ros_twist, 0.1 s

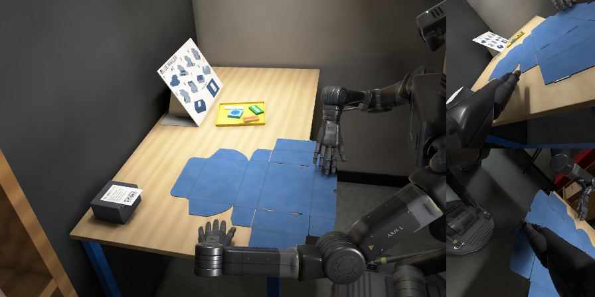R 310 -178 818, 0 -15 -99, 3 99 -15, 28, tips 56 104 74, 26 141 100, 5 154 102, -18 145 97, -40 123 85. L 596 319 786, 5 -21 -98, -29 93 -21, 30, tips 55 -104 74, 27 -144 97, 5 -154 102, -18 -145 98, -40 -123 85. Base. Camera 328 971 1649, 27 -78 -57, -96 -27 -9

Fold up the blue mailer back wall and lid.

right_twist: {linear: {x: 0.004, y: 0.004, z: -0.042}, angular: {x: -0.19, y: 0.01, z: 0.00}}
right_gripper: {position: 0.029}
right_thumb: {thumb_x: 0.000, thumb_y: 0.000, thumb_z: 0.000}
right_index: {index_x: 0.000, index_y: 0.000, index_z: 0.000}
right_middle: {middle_x: 0.000, middle_y: 0.000, middle_z: 0.000}
right_ring: {ring_x: 0.000, ring_y: 0.000, ring_z: 0.000}
right_little: {little_x: 0.000, little_y: 0.000, little_z: 0.000}
left_twist: {linear: {x: 0.028, y: -0.001, z: -0.003}, angular: {x: 0.00, y: 0.00, z: 0.00}}
left_gripper: {position: 0.029}
left_thumb: {thumb_x: 0.000, thumb_y: 0.000, thumb_z: 0.000}
left_index: {index_x: 0.000, index_y: 0.000, index_z: 0.000}
left_middle: {middle_x: 0.000, middle_y: 0.000, middle_z: 0.000}
left_ring: {ring_x: 0.000, ring_y: 0.000, ring_z: 0.000}
left_little: {little_x: 0.000, little_y: 0.000, little_z: 0.000}
cmd_vel: {linear: {x: 0.000, y: 0.000}, angular: {z: 0.00}}
